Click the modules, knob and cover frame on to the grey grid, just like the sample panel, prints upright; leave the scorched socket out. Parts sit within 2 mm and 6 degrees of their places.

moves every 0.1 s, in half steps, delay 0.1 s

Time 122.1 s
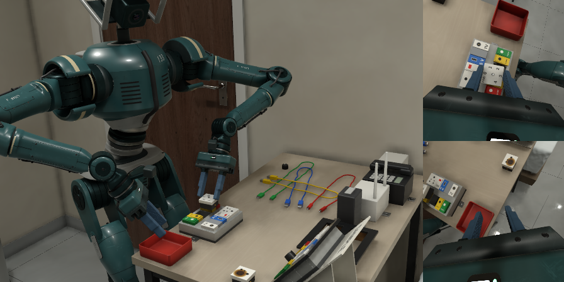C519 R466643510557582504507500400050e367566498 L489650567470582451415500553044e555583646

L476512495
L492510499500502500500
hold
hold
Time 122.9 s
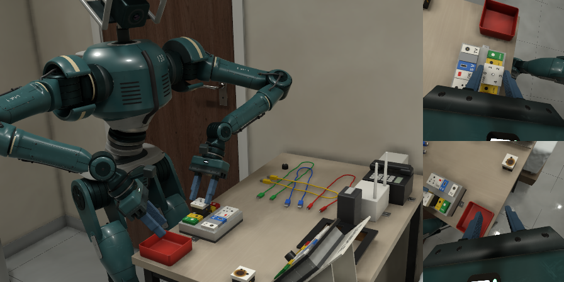C519 R466643510557582504507500400050e366566498 L486652567468581452417500556044e554585644

hold
L501504502
L501506502
L501512502
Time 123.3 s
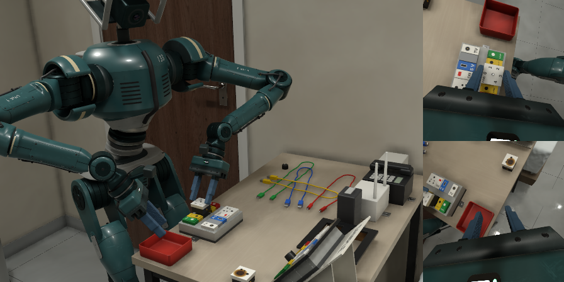C519 R466643510557582504507500400050e366566498 L486652567468581452417500556044e554585644

L500518503
L500522503
L500520500
L500520500
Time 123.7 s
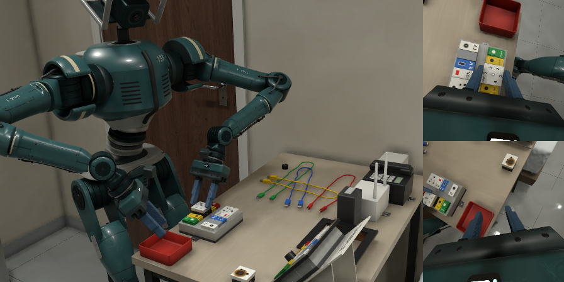C519 R466643510557582504507500400050e366566498 L486656567468581451417500556044e554588644

L501522502
L500514500
hold
hold
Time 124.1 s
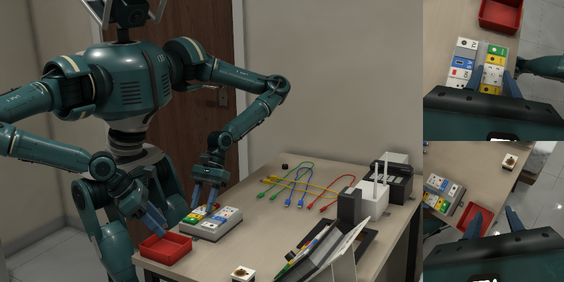C519 R466643510557582504507500400050e366566498 L486659567468581452417500556044e553589644

hold
L501510502
L501522502500502500500
L502532503e496510498
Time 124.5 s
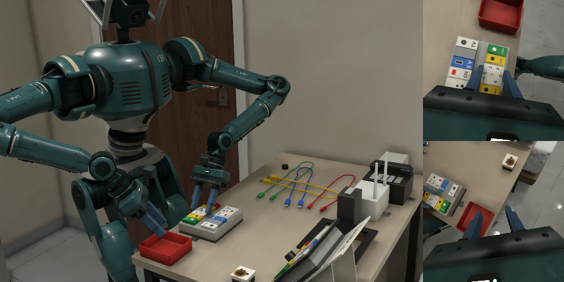C519 R466643510557582504507500400050e367566498 L486660567467581451417501556044e553590645

L505544506e495514496
L505546506
hold
R502502499 L502502499500500500500
